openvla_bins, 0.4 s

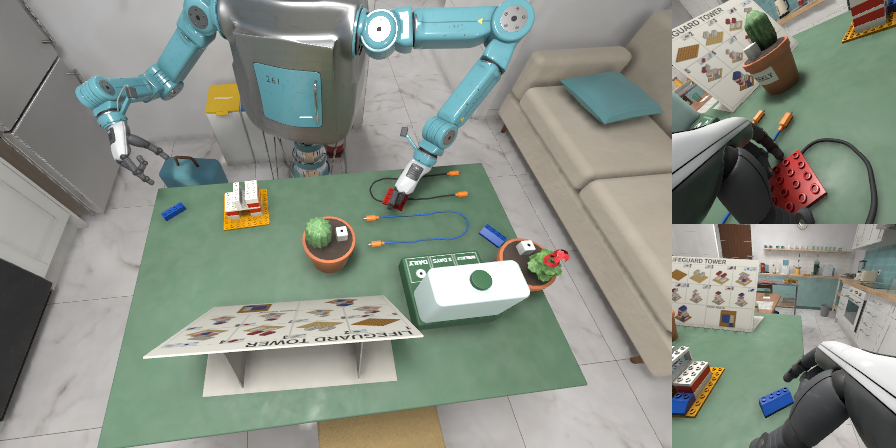R -493 -154 844, 60 49 63, -13 84 -53, 53, tips 15 1 125, 15 93 126, 6 44 74. L 178 -80 924, -17 45 88, 45 -76 47, 45, tips 15 -6 120, 15 -88 121, 6 -43 74. Base. Camera 756, 1 -52 -85

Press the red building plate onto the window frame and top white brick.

128 128 128 128 128 128 139 128 128 128 128 128 128 128 128 128 128 129 129 128 128 128 117 128 128 128 128 128 128 128 128 128 128 128 128
